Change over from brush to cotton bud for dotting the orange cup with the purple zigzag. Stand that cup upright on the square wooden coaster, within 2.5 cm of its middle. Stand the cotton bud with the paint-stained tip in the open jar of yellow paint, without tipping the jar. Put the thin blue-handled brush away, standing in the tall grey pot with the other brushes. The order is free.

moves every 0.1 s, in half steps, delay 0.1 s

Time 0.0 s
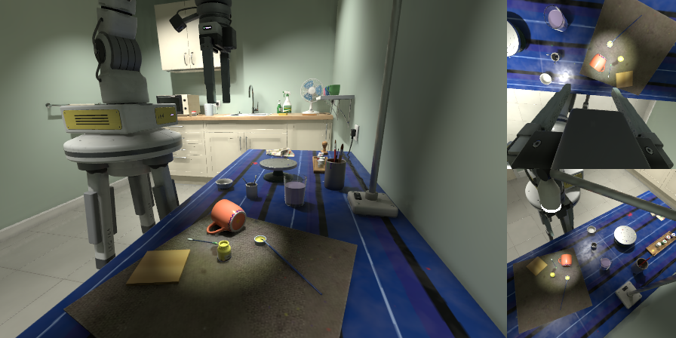C516 R480501384500600500478500402080e427380419

hold
R500512500499502497500
R501530498498504495500
R504554497493510487500
R508572493488516478500
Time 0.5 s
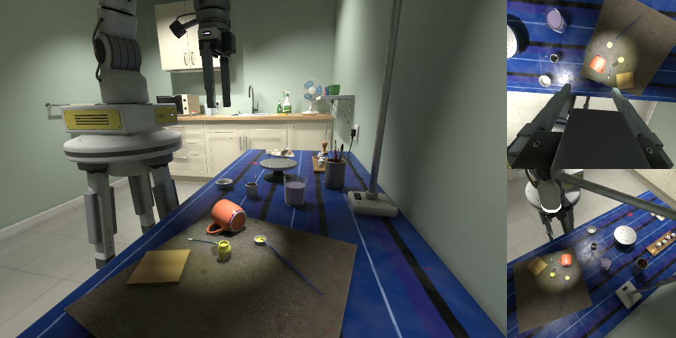C516 R481508384505600497474499404080e429381418

R510582489481520470500
R509584482478524464500
R510580480472526461500
R510578476471528461500
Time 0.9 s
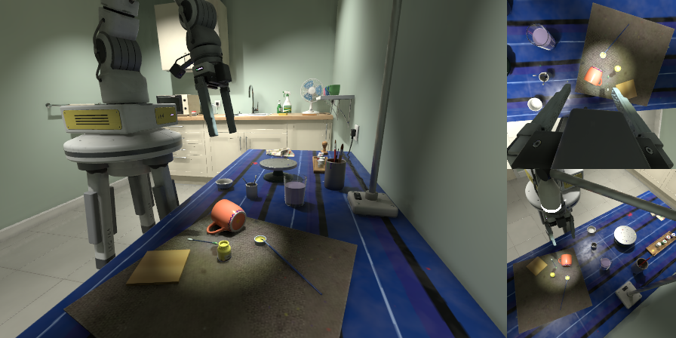C516 R483524381526594480457493410080e436385414

R511576474467528463500
R508578471466526465500
R506578474464524469500
R505580478467522472500
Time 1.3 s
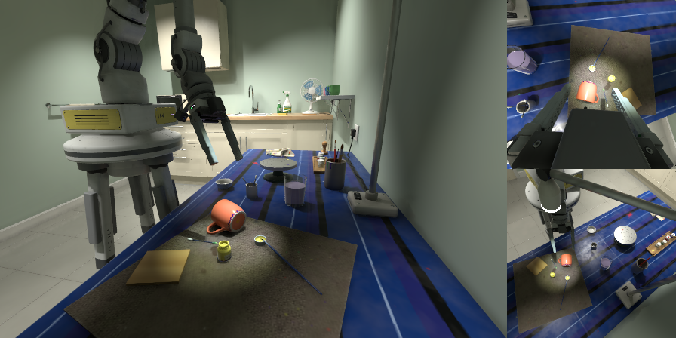C516 R484537376539582458442487420080e457400411

R503576486473518478500
R502568492480512486500
R499546497488506492500
R500522500
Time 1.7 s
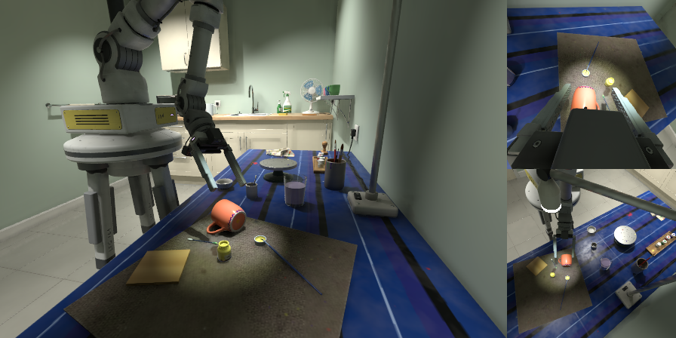C516 R484551374543570443433483428080e474422411

R500506500
hold
hold
R501524498500498500500
R503546499500496500500
